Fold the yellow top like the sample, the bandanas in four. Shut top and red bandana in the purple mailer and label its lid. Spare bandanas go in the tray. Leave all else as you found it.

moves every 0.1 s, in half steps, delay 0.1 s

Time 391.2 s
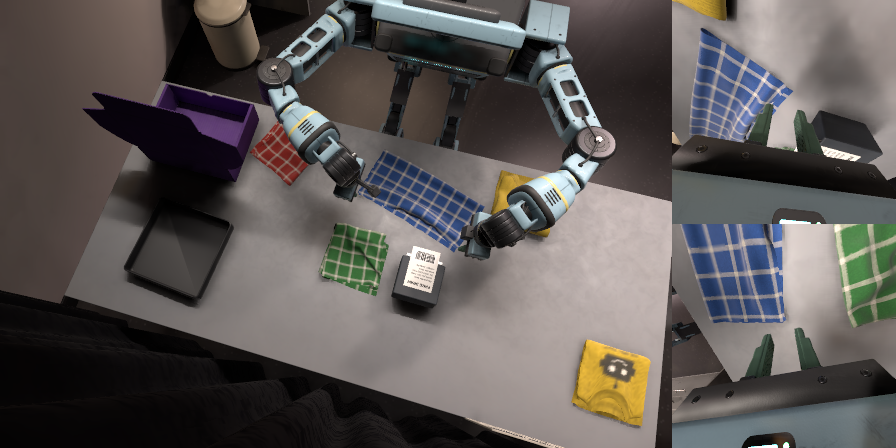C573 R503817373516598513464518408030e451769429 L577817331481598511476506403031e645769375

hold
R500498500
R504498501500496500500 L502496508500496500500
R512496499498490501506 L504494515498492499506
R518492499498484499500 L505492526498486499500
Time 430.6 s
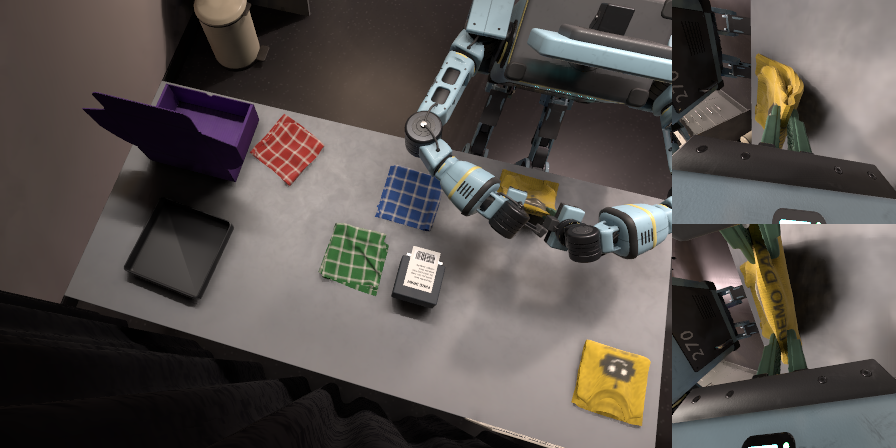C573 R612816361533582548472556422010e548781395 L637817352499581559472556422011e707774349

R506444519473500508500 L508444519474500510500
R506444521473500508500 L508444521474500510500
R509446522474500510500 L508446521474500510500
R508446521474500510500 L508446521474500510500
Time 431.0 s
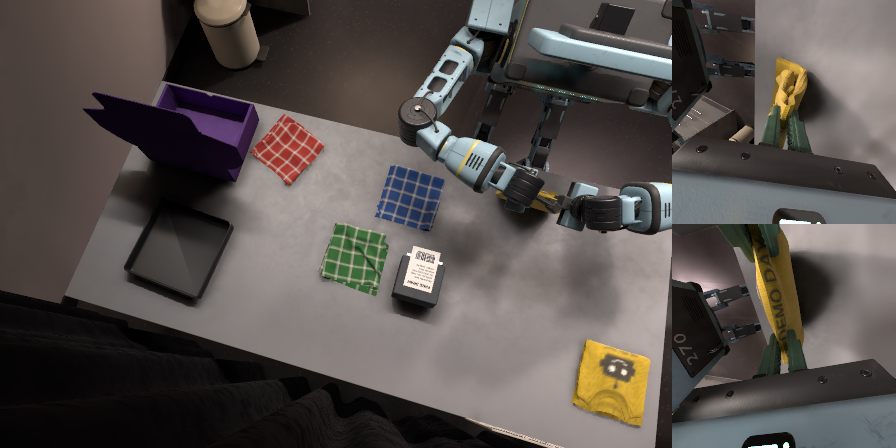C573 R613804365527591530469538413010e543771399 L638804356494591542469538413011e715763350

R506446519474500510500 L508446521474500510500e532450516
R505444515474500510500 L506446515474500510500
R503444510474500510500 L505444509474500510500
R501442502473498508500 L501442502474498510500
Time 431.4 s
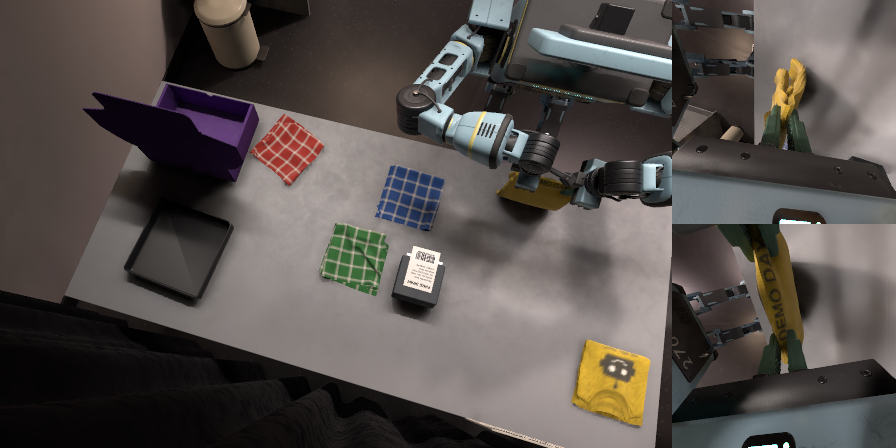C573 R615792369520597512467518407010e541761402 L640793360487596523466518407011e722753353

R499440498475496507500e503450516 L499440498475496507500
R496438495476496509500 L499438496475496507500
R495438491476496509500 L496436495475496507500
R494438487475496507500 L495438491475496507500
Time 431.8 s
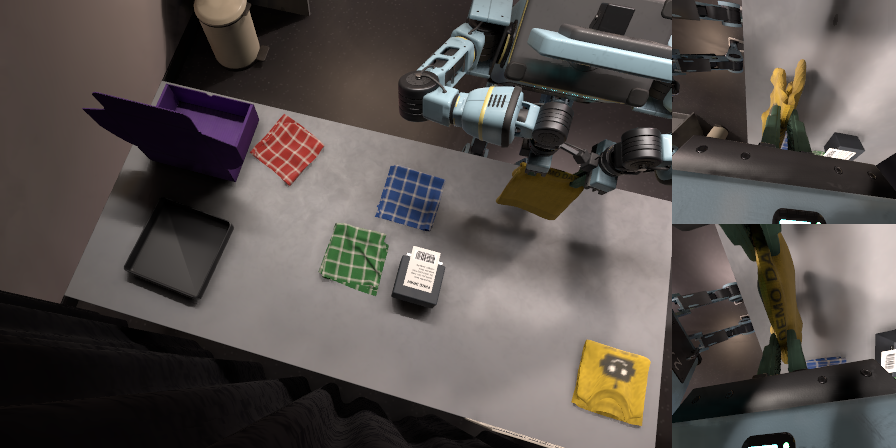C573 R614779369514599493468498405010e541750405 L640779360480598505468498405011e725745356

R493438483477496507500 L493440490476496509500
R493444483479496508500 L494446487479496508500e497482509
R494452485483496507500 L495452489483496505500e495488506
R494466485487498504500 L495466489487498504500
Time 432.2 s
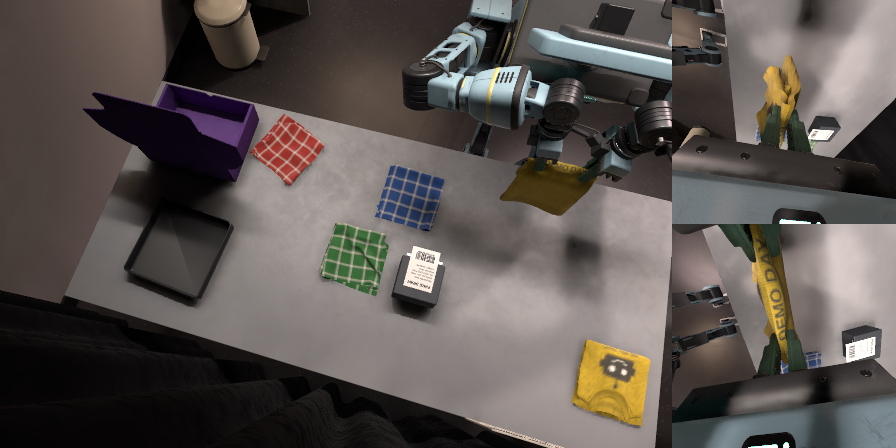C573 R613767366509597478472482406010e543743407 L638767358475596489472482406011e725739360

R495476489490498503500 L495474491488498503500
R496486495
R499494498496500501500
R500500500498500501500
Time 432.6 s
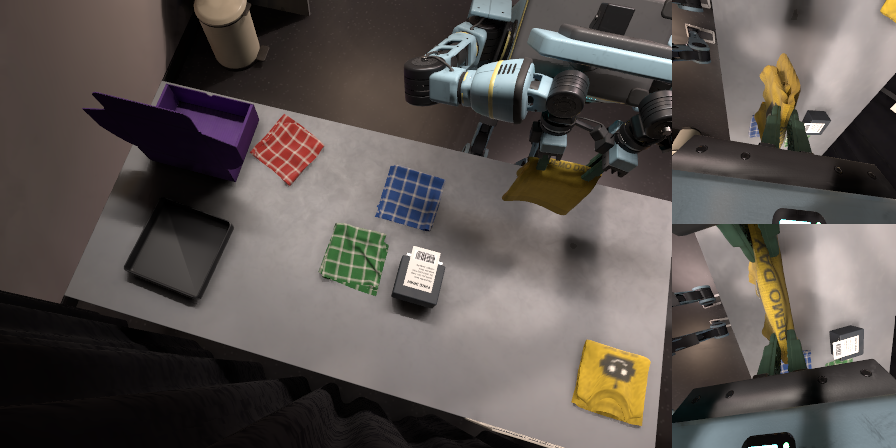C573 R612762364508596473473476407010e544740409 L638762356474595483473476407011e724737361

hold
R500500500 L500498500
hold
hold
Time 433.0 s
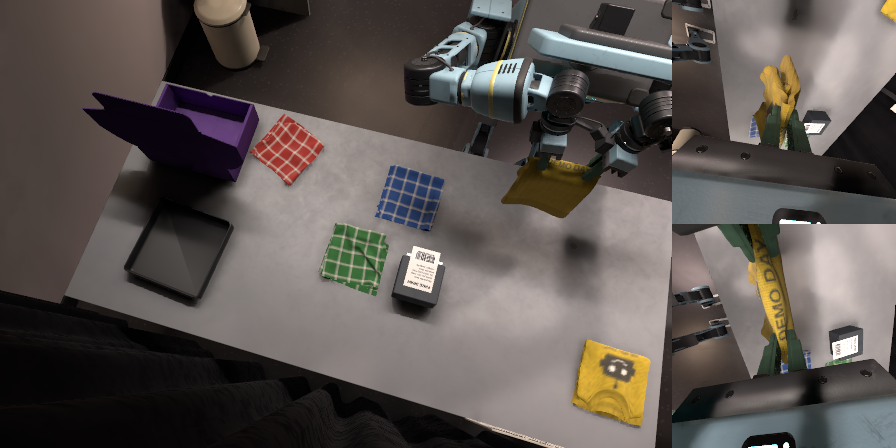C573 R612762364508596473473476407010e544740409 L638762356474595483473476407011e724737360

B500498500
B500496500
B500494500
B500493500
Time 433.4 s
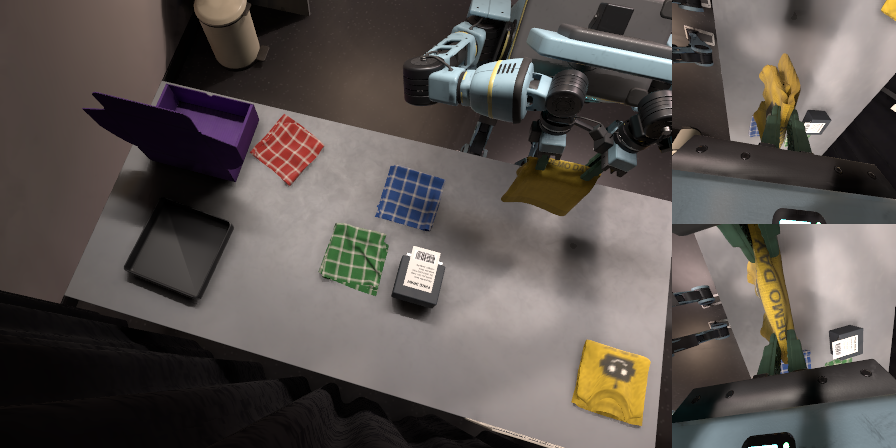C573 R611762364508596473473476407010e543740409 L637762357474595483473476407011e723737361

B500492500
B500491500
B500489500
L500500500 B500487500
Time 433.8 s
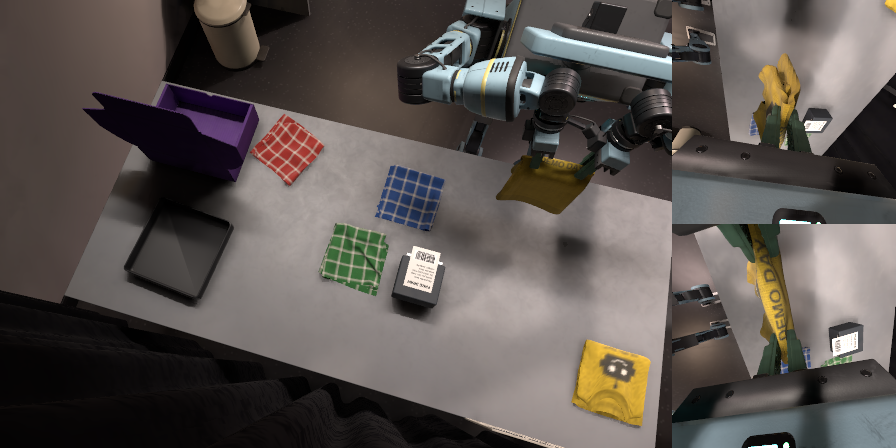C573 R608762365508596473473476407010e540740410 L633762358474595483473476407011e720737362

B500486500
B500484500
B500483500
B500482500
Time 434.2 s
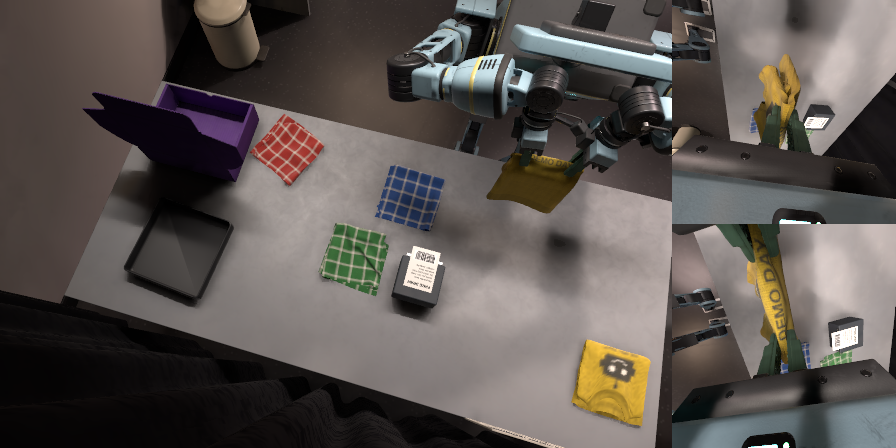C573 R602762367508596473473476407010e534740412 L627762359474595483473476407011e714737363

B500481500
B501479500
B501478499
B500477499
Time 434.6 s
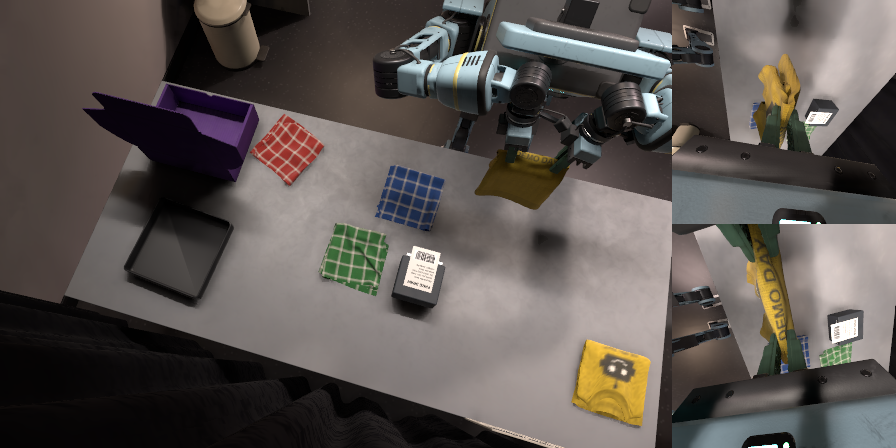C573 R593762369508596473473476407010e526740414 L619762362474595483473476407011e706737366

B500475500
B500474500
B500473500
B500472500
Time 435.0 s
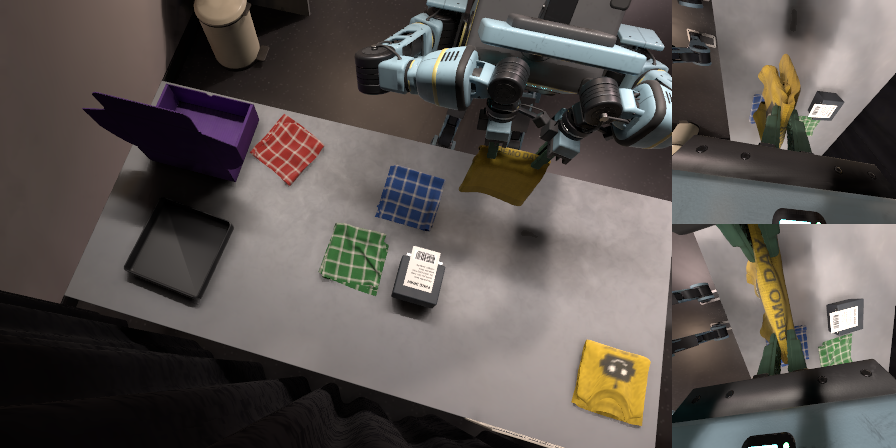C573 R583762372508596473473476407010e516740417 L608762365474595483473476407011e696737368

B500471500
B500470500
B500469500
B500468500
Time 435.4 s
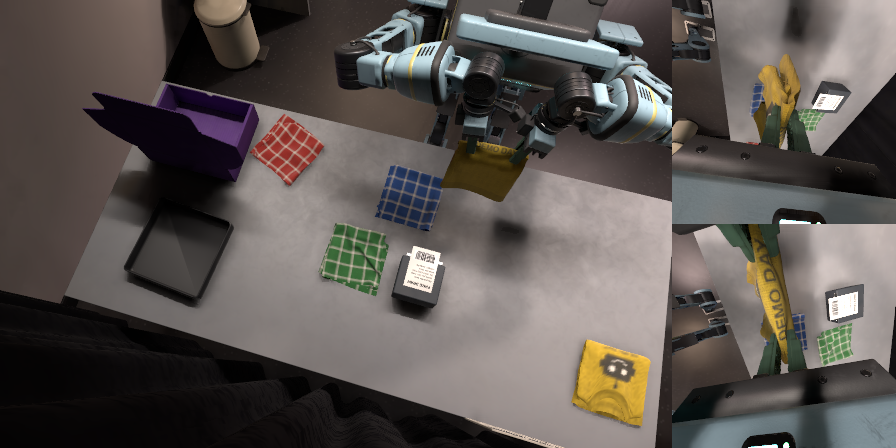C573 R571762376508596473473476407010e504740420 L596762368474595483473476407011e684737372

B501467499
B501466499
B500465500
B500464500
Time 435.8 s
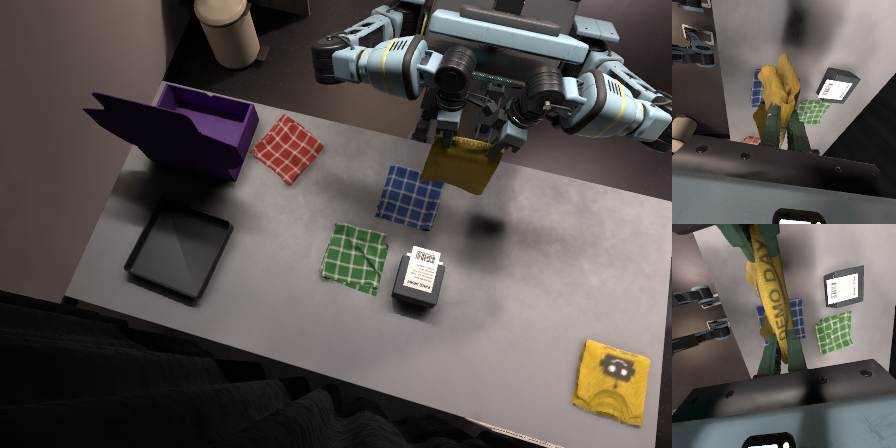C573 R556762380508596473473476407010e490740424 L582762372474595483473476407011e670737376

B500463500
B500463500
B500462500
B501462500
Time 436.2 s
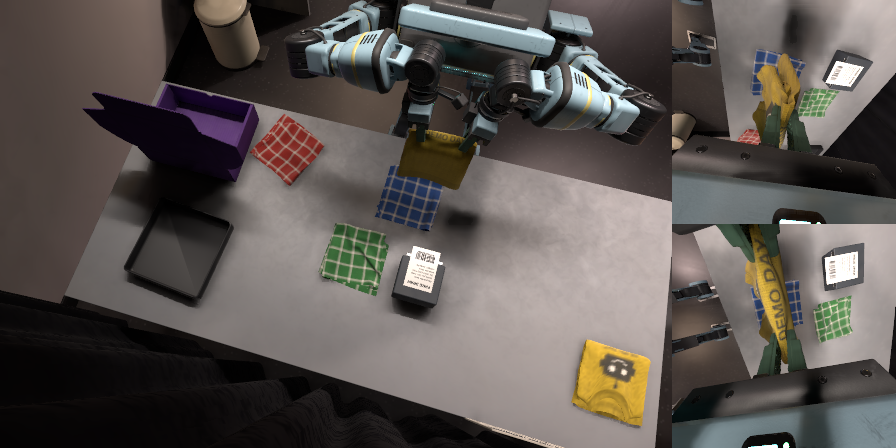C573 R541762384508596473473476407010e475740429 L566762377474595483473476407011e654737380

B501461500
B500461499
B500460499
B500460500
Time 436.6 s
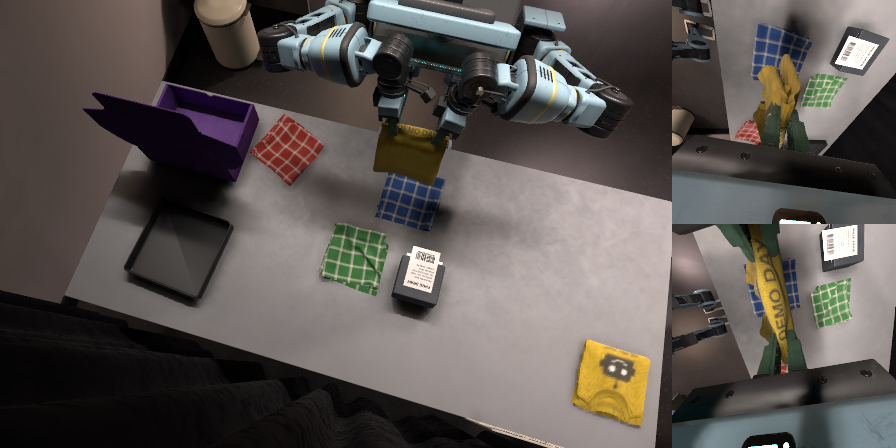C573 R524762389508596473472476407010e458740433 L550762381474595483473476407011e638737385

B500459500
B500459500
B500459500
B501459500
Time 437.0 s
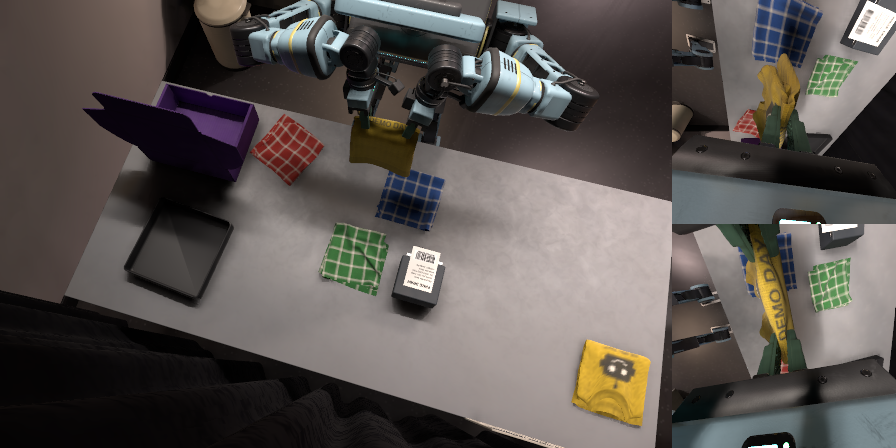C573 R507762394508596473473476407010e441740439 L533762386474595483473476407011e621737390

B501458499
B500458499
B500459500
B500459500
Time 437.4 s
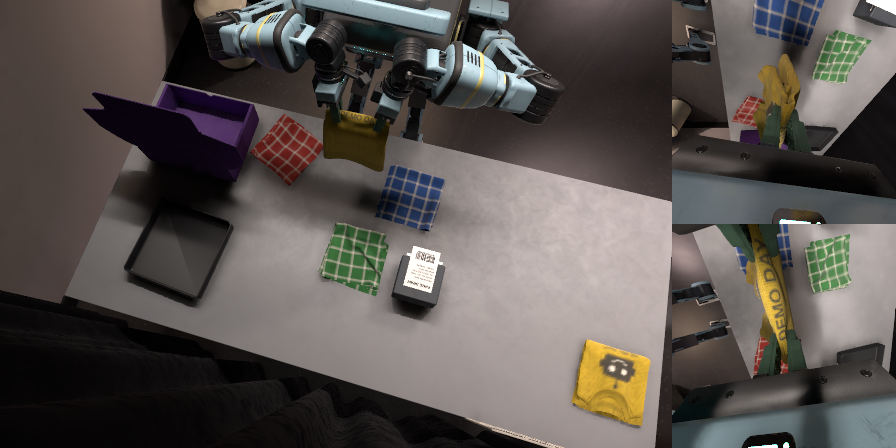C573 R490762399508596473472476407010e424740444 L515762391474595483473476407011e604737394

B500459500
B500458500
B501459500
B501459499
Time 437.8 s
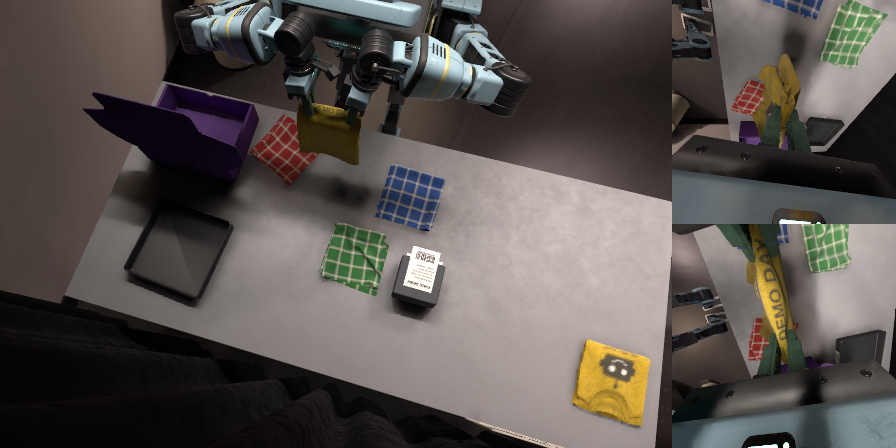C573 R473762404508596473472476407010e407740449 L498762396474595483473476407011e586737400

B500460499
B500460500
B500460500
B500460500
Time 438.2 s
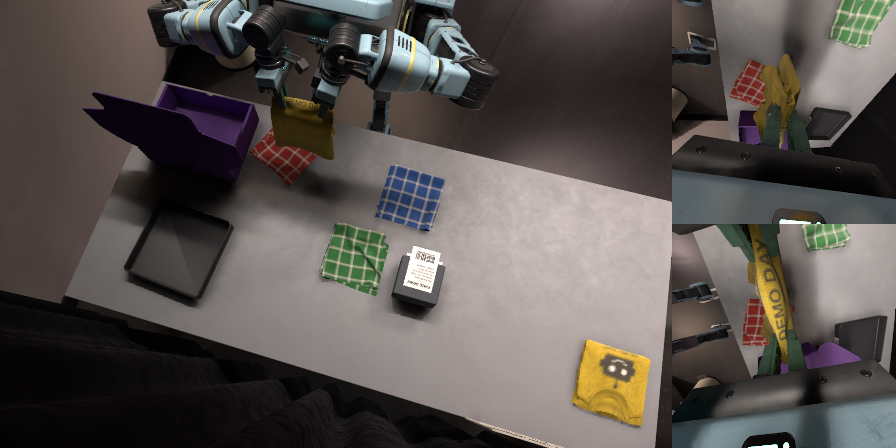C573 R456762409508596473472476407010e390740454 L481762401474595483473476407011e569737404

B500461500
B501462500
B501463499
B500463499
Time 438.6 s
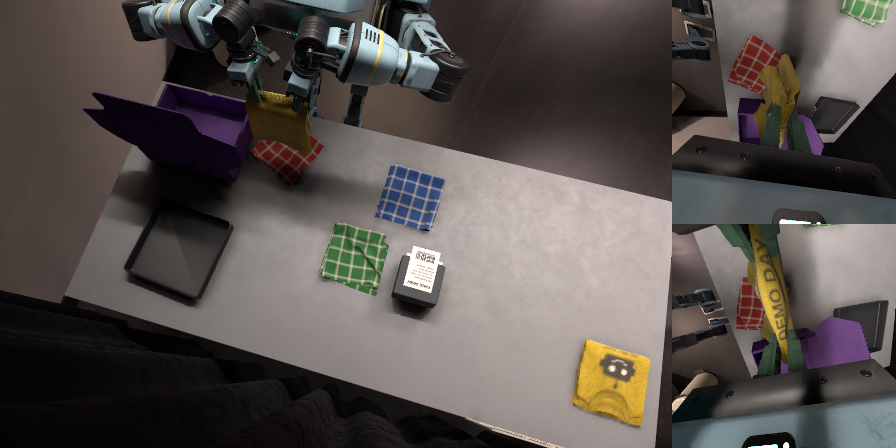C573 R440762414508596473472476407010e374740459 L465762406474595483472476407011e553737409

B500464500
B500465500
B500465500
B500466500
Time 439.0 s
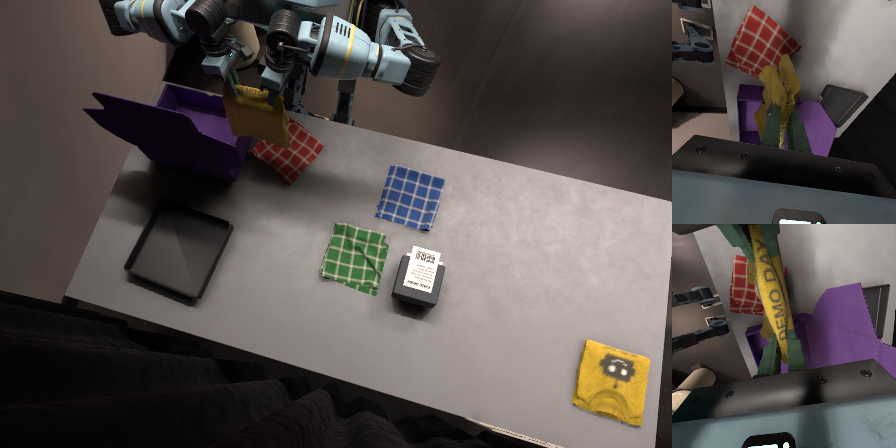C573 R425762418508596473472476407010e358740463 L450762411474595483472476407011e538737413

B500467500
B500468500
B501469500
B501470500
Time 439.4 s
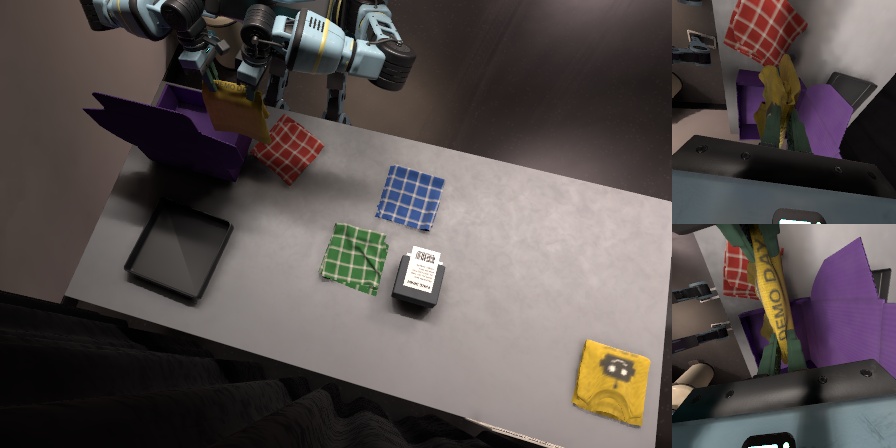C573 R411762422508596473472476407010e345740467 L436762415474595483472476407011e524737418

B500471499
B500472499
B500474500
B500475500
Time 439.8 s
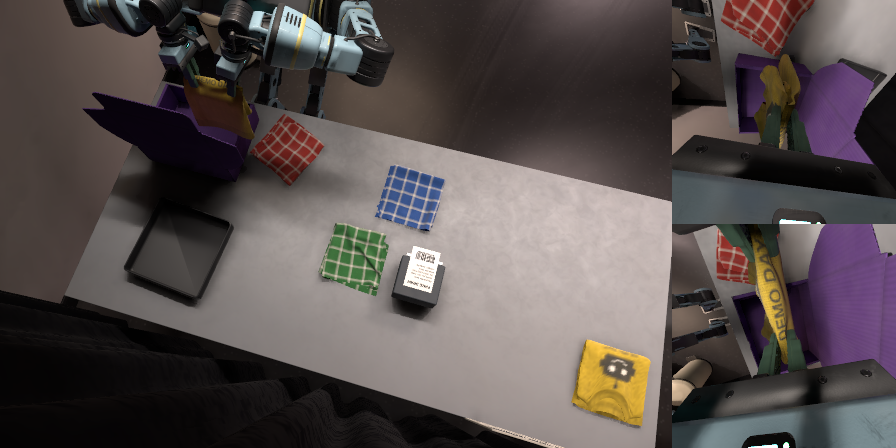C573 R399762426508596473472476407010e332740471 L424762418474595483472476407011e512737421

B500476500
B500477500
B500478500
B500479500
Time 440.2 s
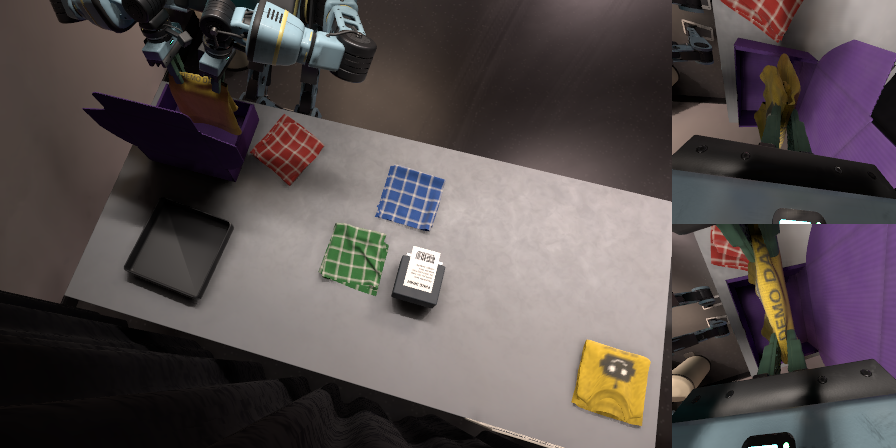C573 R389762429508596473472476407010e322740474 L414762421474595483472476407011e502737424

B500481500
B500482500
B500484500
B501485500
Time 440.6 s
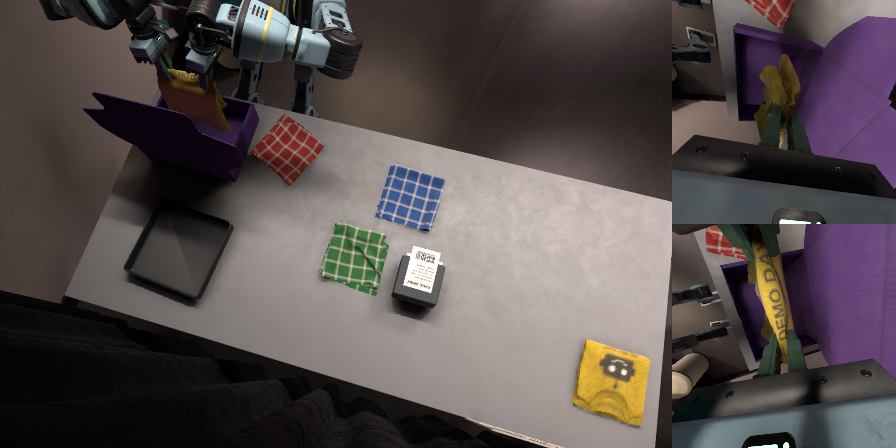C573 R381762431508596473472476407010e314740476 L406762423474595483472476407011e493737426

B501486500
B500488500
B500489500
B500491500
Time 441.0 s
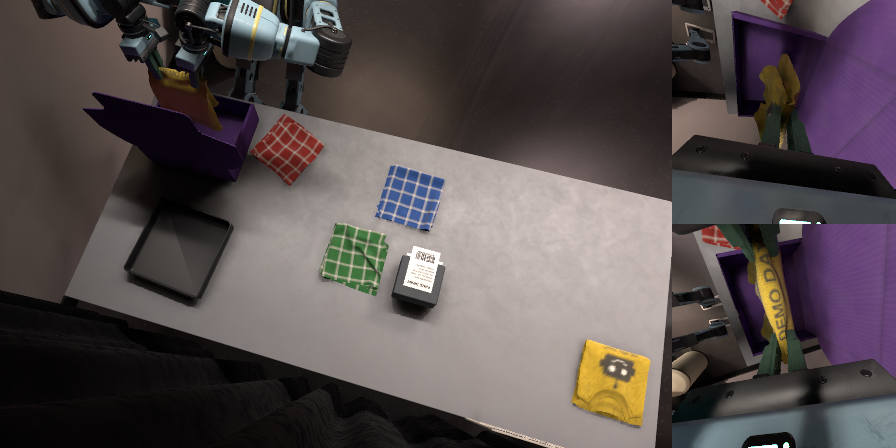C573 R375762432508596473472476407010e308740478 L401762425474595483472476407011e488737428

B500492500
B500494499
B500495500
B500497500
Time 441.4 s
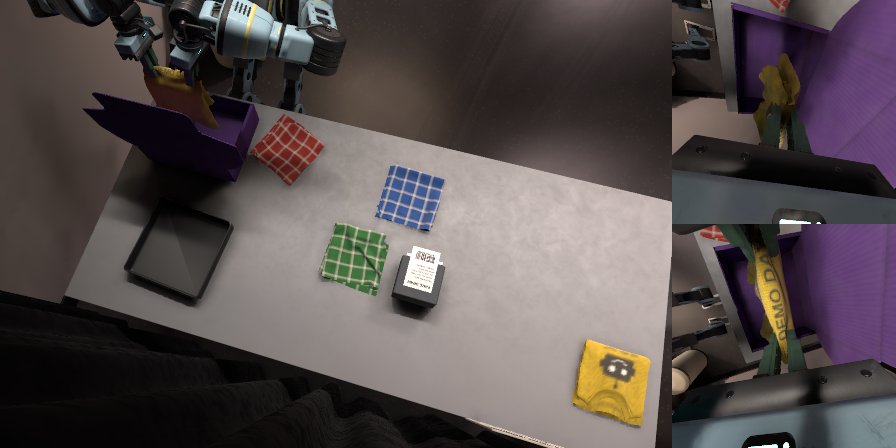C573 R372762434508596473472476407010e305740479 L398762426474595483472476407011e484737429

hold
hold
hold
hold
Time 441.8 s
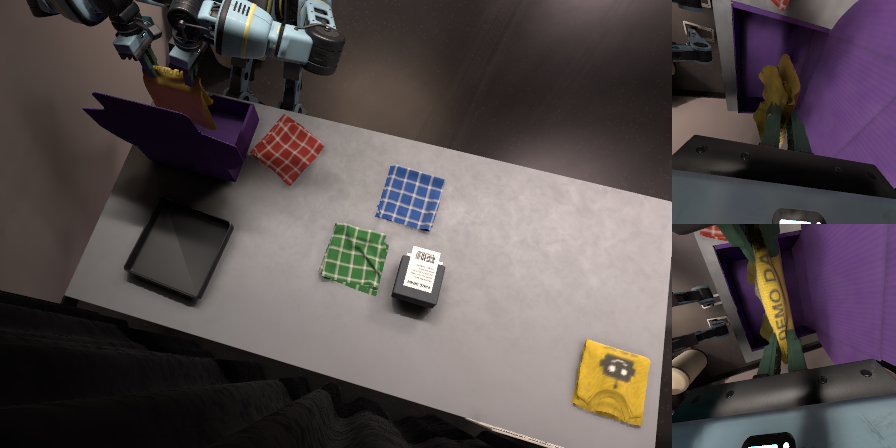C573 R372762434508596473472476407010e304740479 L397762426474595483472476407011e483737429

hold
hold
hold
hold
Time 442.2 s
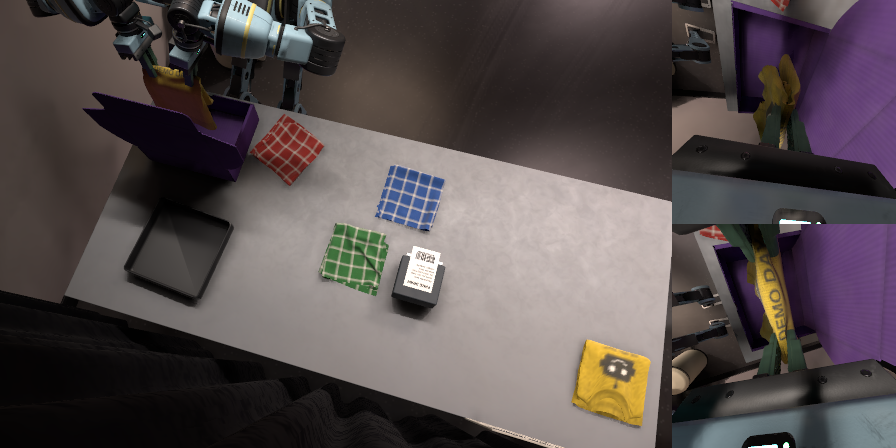C573 R372762434508596473472476407010e304740479 L397762426474595483472476407011e484737429

hold
hold
hold
hold
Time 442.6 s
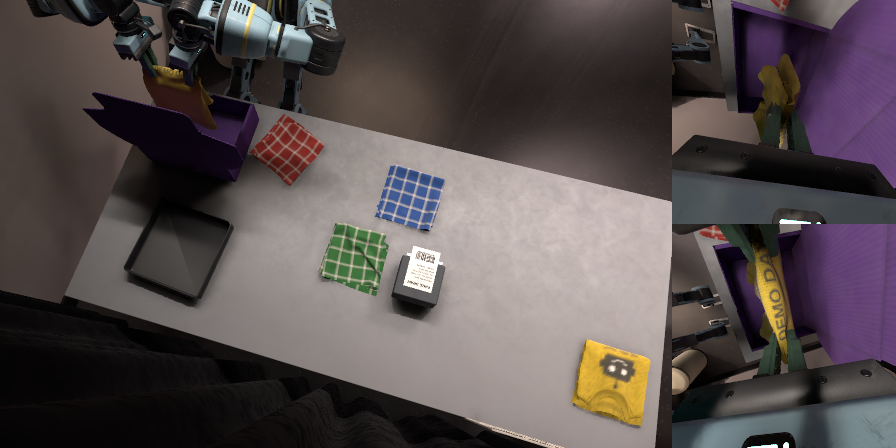C573 R372762434508596473472476407010e304740479 L397762426474595483472476407011e484737429

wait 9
R500508500502500499500 L500508500502500499500
R501516502506500498500 L501516502506500498500
R499526502510500497500 L499526504510500497500
R499532502513498496500 L499532504513498496500
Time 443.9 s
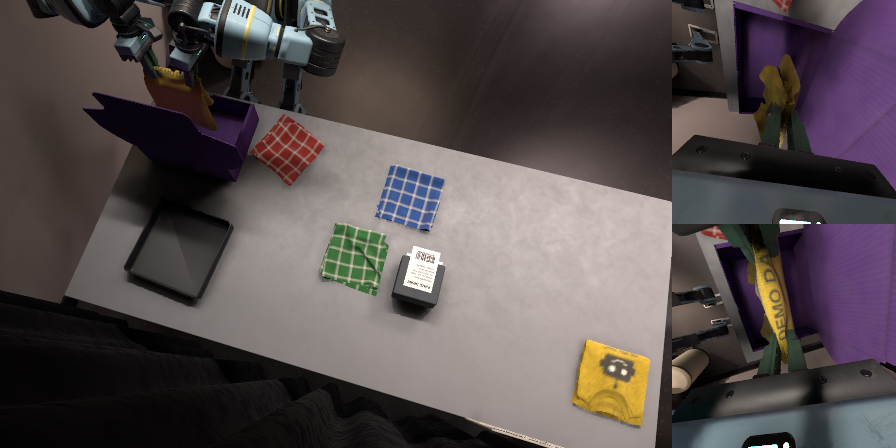C573 R372764434508596475472478407010e304741479 L397764426474595485472478407011e483738429

R499540504517498495500 L500538506517498495500
R500544506519498494500 L502542508519498494500
R500544508521498494500 L502544508522500495500
R501542510523500493500 L503542510522500495500
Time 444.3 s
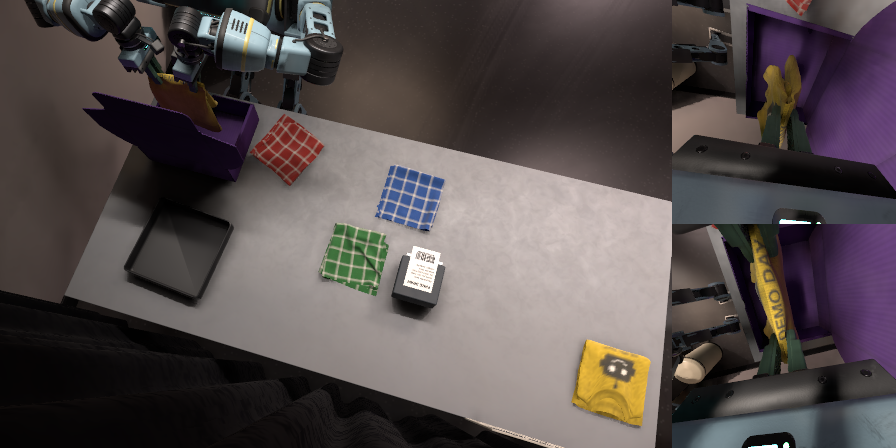C573 R372772435512598487472491404010e303747477 L397772428478597497472491404011e482743426

R502542512523500493500 L503540510523500493500e499524490
R504540513523500493500 L504540511525500492500
R504536513525500494500 L505536515525500492500
R505534515525500494500 L505534517523500493500
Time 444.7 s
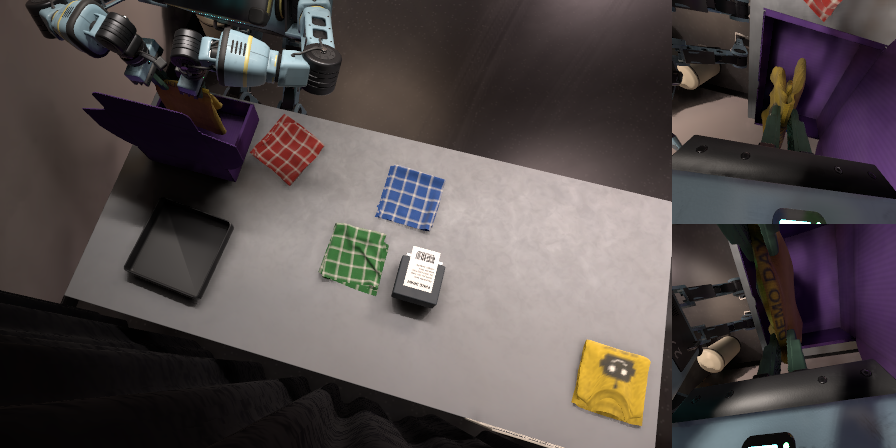C573 R372781437517598503472508404010e302754474 L398781430482597514472509404011e481749423

R507530523523500493500 L507530523521500494500
R507526529519500494500 L509526529521500494500
R508520533517500495500 L510520533517500495500
R508516533515500495500 L510516533515500495500
